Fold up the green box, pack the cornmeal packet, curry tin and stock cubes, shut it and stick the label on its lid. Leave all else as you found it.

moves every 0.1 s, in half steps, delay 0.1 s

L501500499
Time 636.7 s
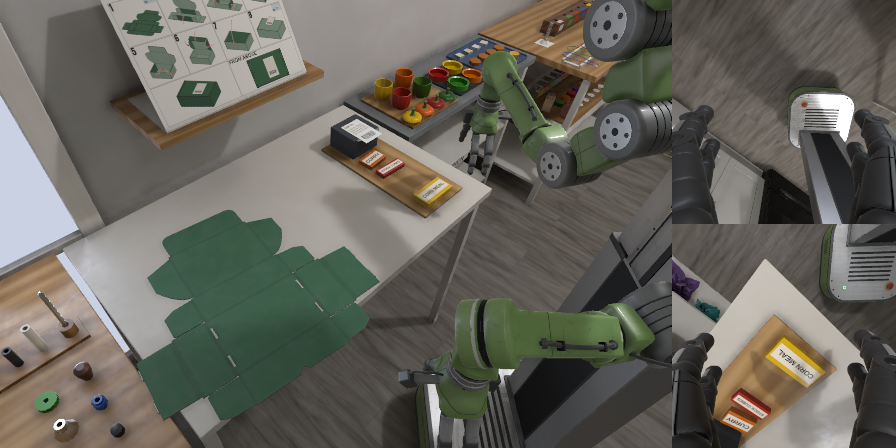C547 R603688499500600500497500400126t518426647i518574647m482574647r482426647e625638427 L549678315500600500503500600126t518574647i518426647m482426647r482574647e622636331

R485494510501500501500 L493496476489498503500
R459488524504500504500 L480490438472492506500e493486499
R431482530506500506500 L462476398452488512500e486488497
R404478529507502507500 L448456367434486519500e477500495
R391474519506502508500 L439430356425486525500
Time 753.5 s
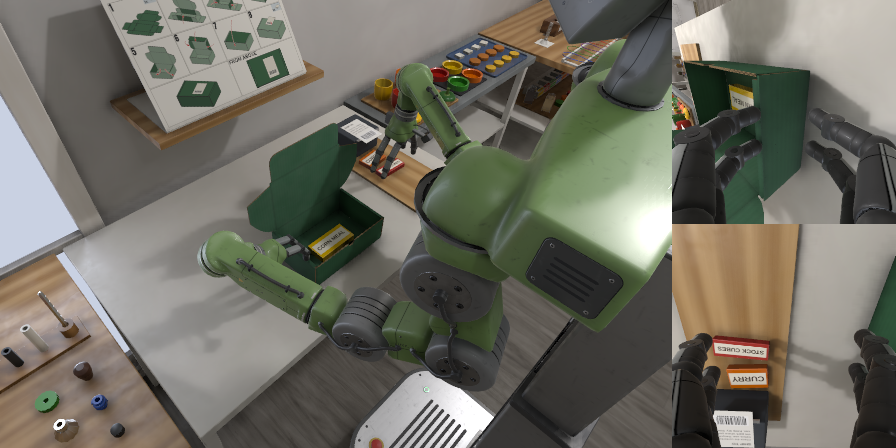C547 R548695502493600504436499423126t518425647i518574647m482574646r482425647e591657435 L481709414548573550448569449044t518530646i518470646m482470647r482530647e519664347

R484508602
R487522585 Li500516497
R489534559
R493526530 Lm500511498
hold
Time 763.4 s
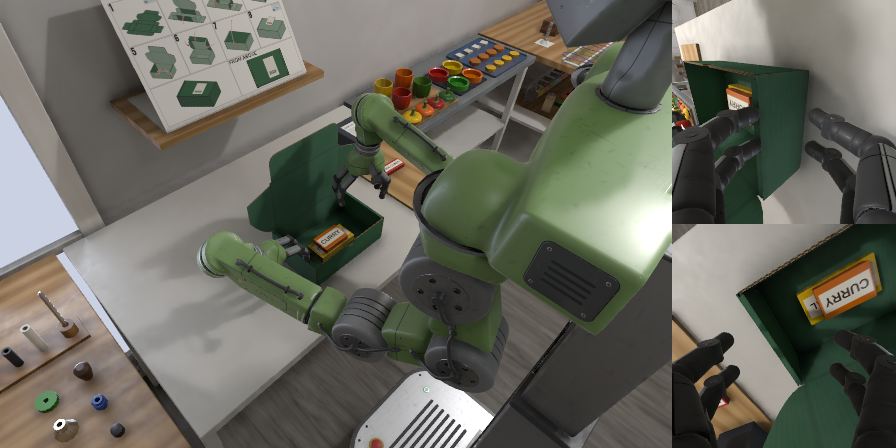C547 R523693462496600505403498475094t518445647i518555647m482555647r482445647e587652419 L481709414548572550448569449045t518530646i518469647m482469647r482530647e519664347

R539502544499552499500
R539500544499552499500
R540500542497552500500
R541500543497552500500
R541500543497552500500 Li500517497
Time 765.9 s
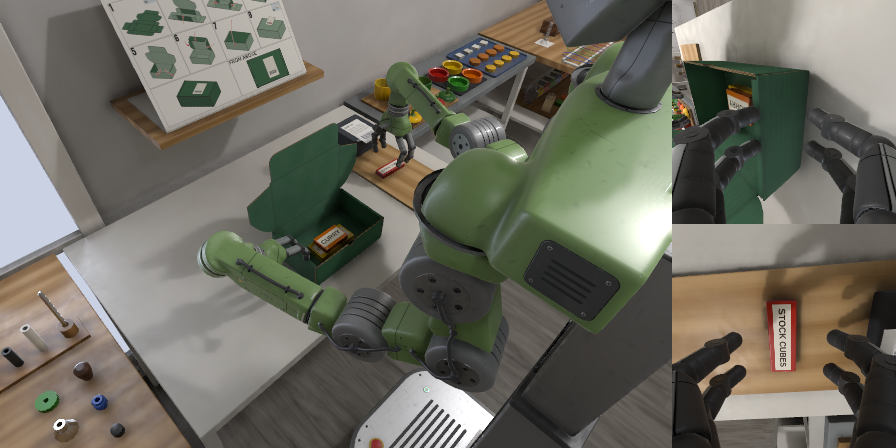C547 R550711523500600499433501574073t518456647i518545647m482544647r482456647e585647455 L481709414548573550448569449045t518530646i518469646m482469647r482530647e519664347

R500550500t500503500i500495500m500495500r500505500
R499534499t500504500i500495500m500496500r500504500
R499518499t500499500i500494500m500494500r500505500 Lm500511498
Rt500507499i500482497m500483497r500517497
Rt500501500i500499500m500499500r500501500
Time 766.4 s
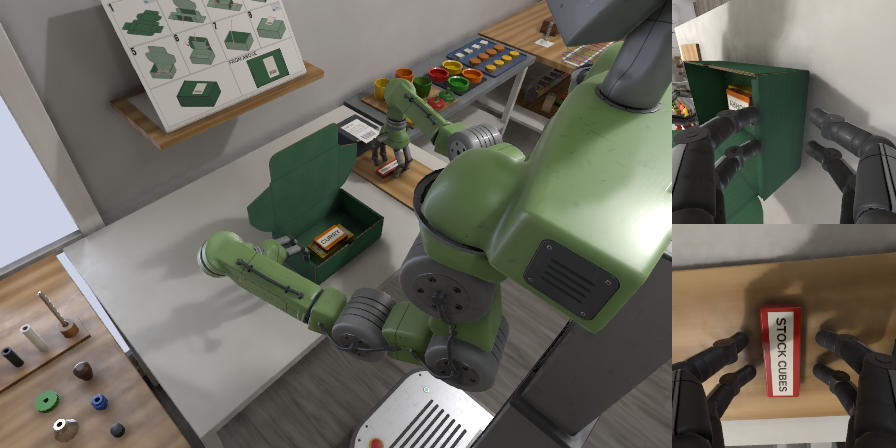C547 R550719523500600499433501574057t518460647i518533646m482532646r482467646e585651455 L481709414548573550448569449045t518530646i518469646m482470647r482530647e519664346

Rt500503500m500505500r500496500
Rt500502500i500499501m500499501r500501501
Rt500509500i500491500m500491500r500509500
Rt500512500i500488500m500488500r500511500
Rt500512500i500495500m500495500r500505500
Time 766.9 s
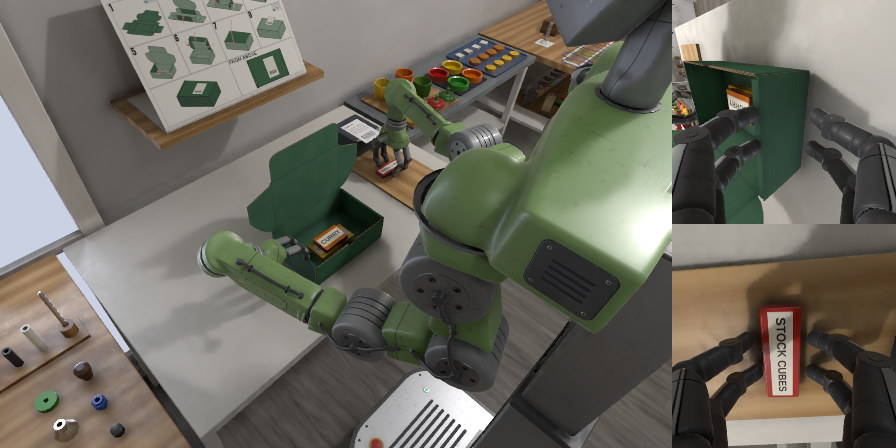C547 R550719523500600500433500574040t518470647i518526647m482526646r482474646e585651455 L481709414548573550448569449045t518530646i518469646m482470646r482530647e519664347

Rt500505500i500496500m500496500r500504500
Ri500497499r500502499
Rt500504498i500490497m500491498r500508498
Rt500509497i500485495m500486496r500514496
Rt500510496i500485495m500485495r500516495
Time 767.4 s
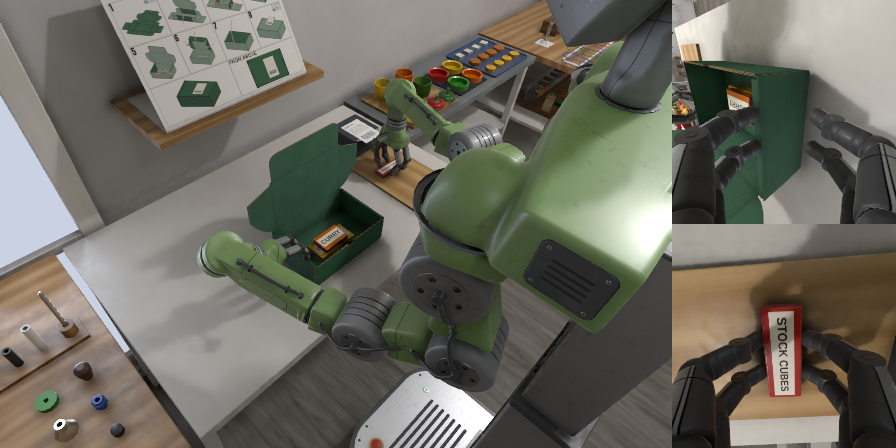C547 R550719523500600500433500574031t518475646i518523646m482523646r482476646e585651455 L481709414548573550448569449045t518530646i518469646m482470646r482530647e519664347

Rt500510497
R499496499 Li500515498
R499478499
R499458499
R499436499
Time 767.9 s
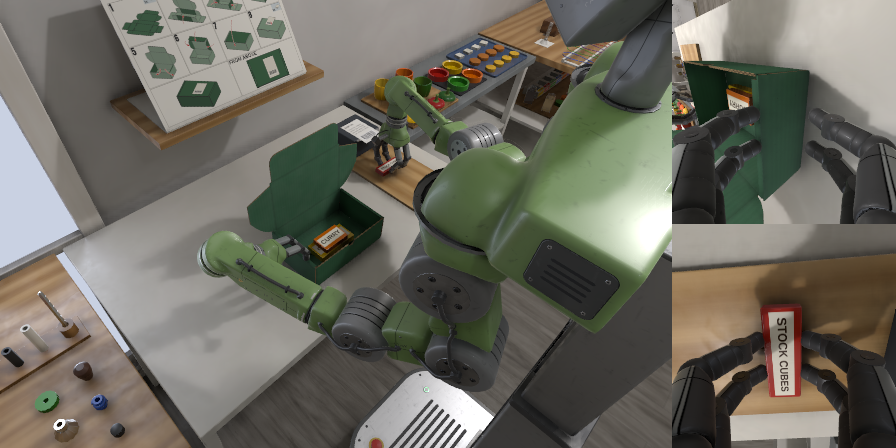C547 R550716523500600500433500575030t518476646i518522646m482523646r482476646e585650455 L481709414548573550448569449045t518530646i518469646m482470646r482530647e519664347

R500426500
R500450500500500500500
R500484497
hold
hold
hold
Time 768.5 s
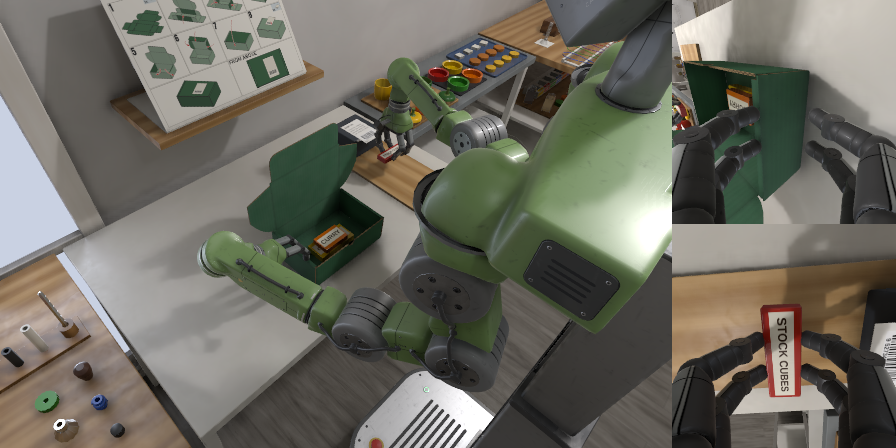C547 R550705523500600500433500574030t518476646i518522646m482523646r482476646e585645454 L481709414548573550448569449045t518530646i518469646m482470646r482530647e519664347

Lm500510499
R499482493
R497454480
R495446456
R494462429
R491480410
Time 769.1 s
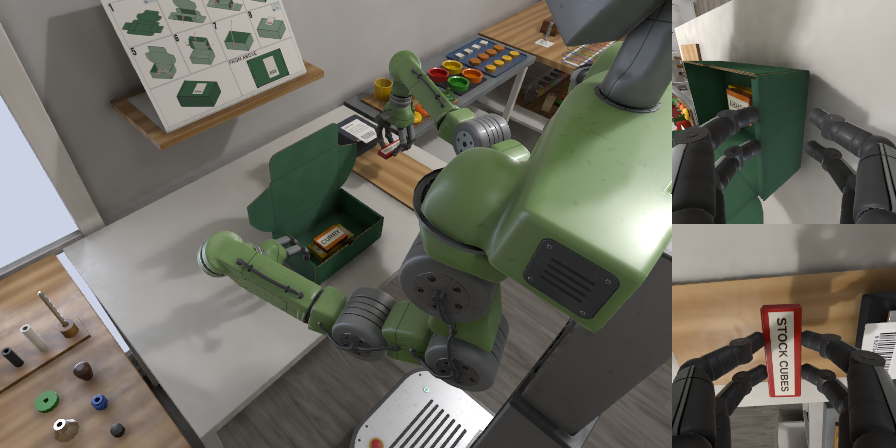C547 R550696516500600500433499575030t518476646i518522646m482523646r482476646e587642447 L481709414548573550448569449045t518530646i518469647m482469647r482530647e519664346

R489488403e516514429
R485494401e515526433 Lm500511498e506506500
R477496404
R467498408499498499500
R457500413
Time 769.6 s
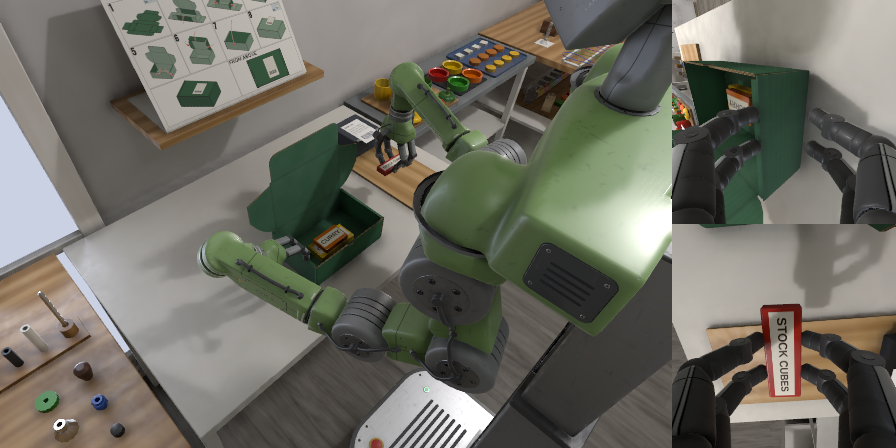C547 R545694491500600501433499574030t518476646i518522646m482523646r482476646e591646429 L481709414548573550448569449045t518530646i518469647m482469647r482530647e519664347

R448504416497496500500
R439504420497496500500
R433504423497496500500
R431504424497496500500
R430506426 Li500516498
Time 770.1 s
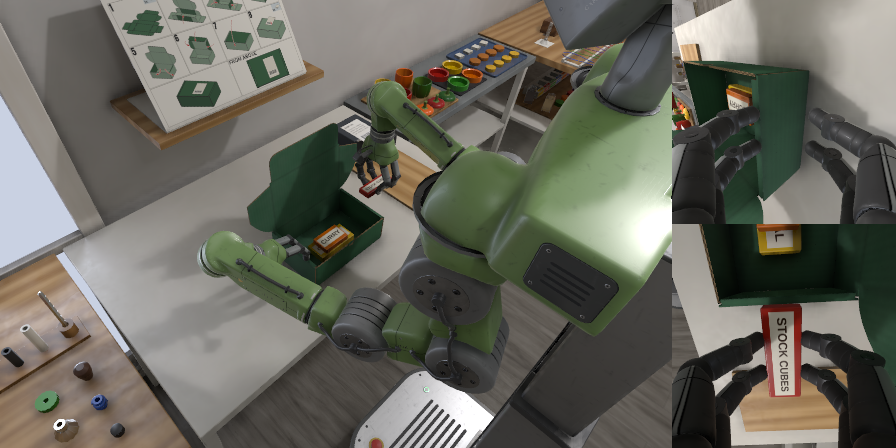C547 R530694469500600500431500572030t518476646i518522646m482523646r482477646e588648422 L481709414548573550448569449045t518530646i518469647m482469646r482530647e519664347

R429506427500498500500
R429506430
R427506431499498501500
R433514440
R446530452
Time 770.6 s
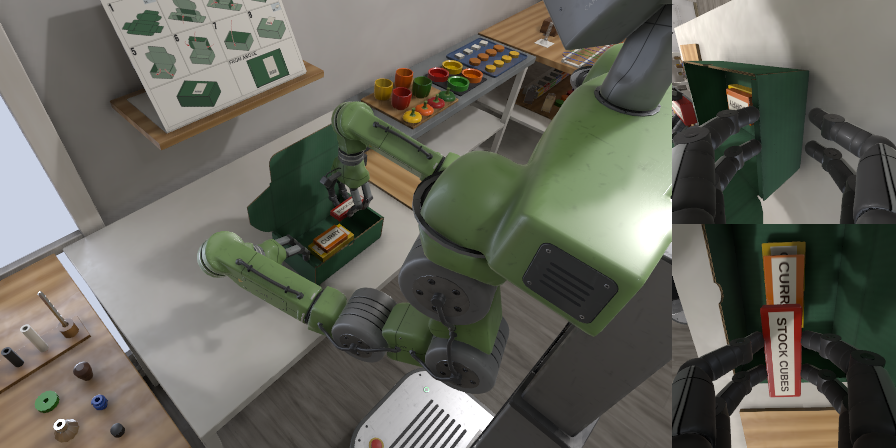C547 R510696449501600500429500571030t518476646i518522646m482523646r482477646e578646418 L481709414548573550448569449045t518530646i518469647m482469647r482530647e519664347

R463546469
R480560486 Li500516497
R493560496
R499546499
R500528500 Li500516497
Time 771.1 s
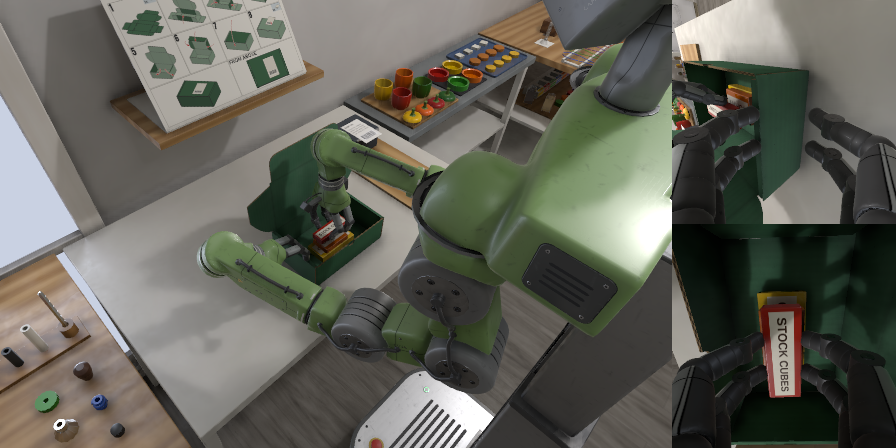C547 R503710443501600500430501571030t518476646i518522646m482523646r482477646e575652417 L481709414548573550448569449045t518530646i518469646m482469646r482530647e519664347

hold
hold
R501500501
hold
hold
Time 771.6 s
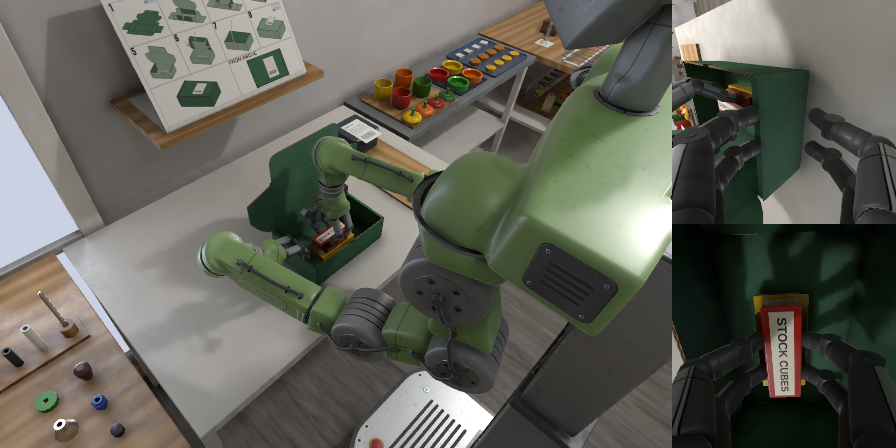C547 R503712443500600500429500571030t518476646i518522646m482523646r482477646e575652417 L481709414548573550448569449045t518530646i518469646m482469646r482530647e519664347

hold
R501500501
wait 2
Li500517497
hold
Rt500506498i500490497m500489496r500511497
Rt500502499i500497499m500496499r500504499
Rt500499500i500501500m500501500r500499500
Rt500499500i500501500m500501500r500499500
Rt500498500i500502500m500502500r500498500
Rt500498500i500502500m500502500r500498500
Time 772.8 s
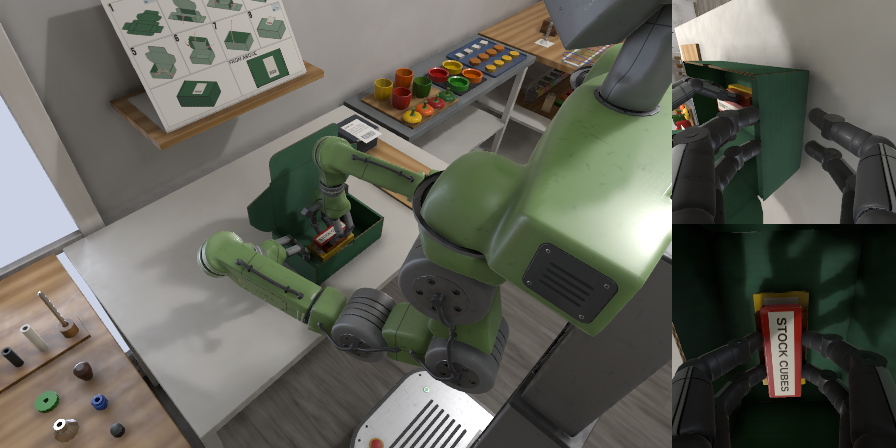C547 R503712444500600500429500571036t518473646i518525646m482525646r482474646e575652417 L481709414548573550448569449045t518530646i518469646m482469646r482530647e519664347

Rt500495500i500507500m500507500r500494500
Rt500495500i500507500m500507500r500494500 Lm500512498
Ri500506500 Li500517498m500512499
Rt500498500
R501494501
R507462507497500506500m500501500r500499500 Lm500512498
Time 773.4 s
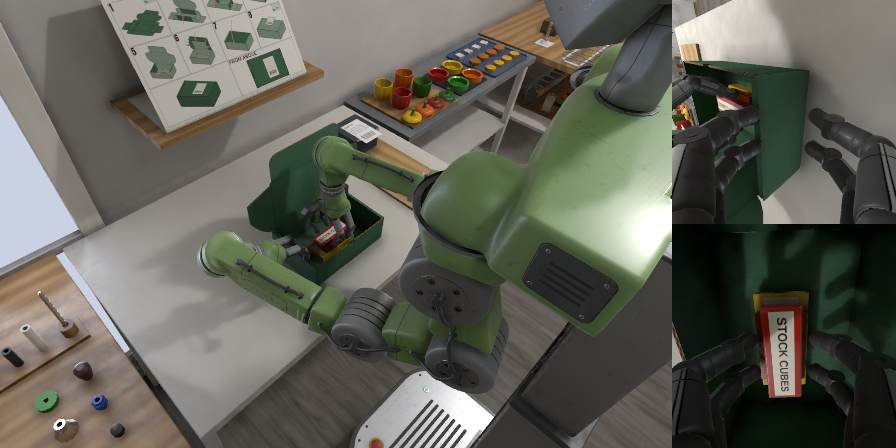C547 R503712444500600500429500571048t518468646i518532646m482532646r482468646e575652417 L481709414548573550448569449045t518530646i518469647m482469647r482530647e519664347

R517426517493500513500e526486505 Li500517497
R534418534486502523500e545504511 Le506506500
R550430549479502533500
R558438560475500540500
R563440565473500544500
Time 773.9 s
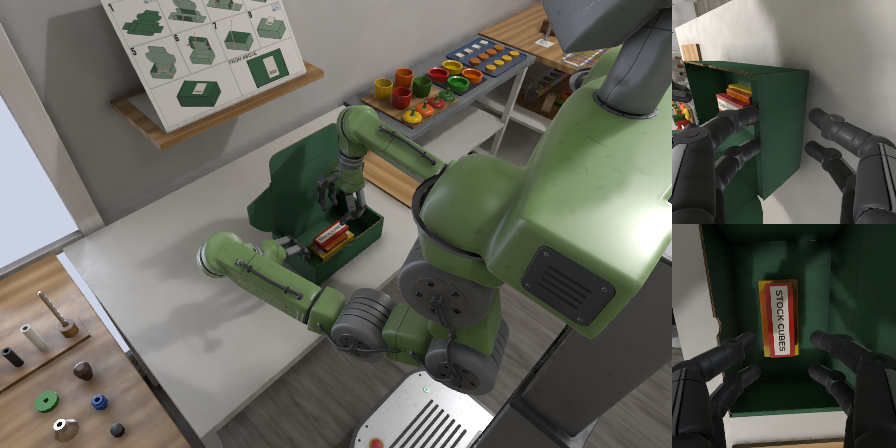C547 R510696450483598490431495572049t518468646i518532646m482533646r482467646e585652419 L481709414548572550448569449045t518530646i518469647m482469647r482530647e519664347

R564442566473500544500 Li500517497
R561444566473500544500
R549444567473498544500
R532446568473494544500
R508446569476488544500
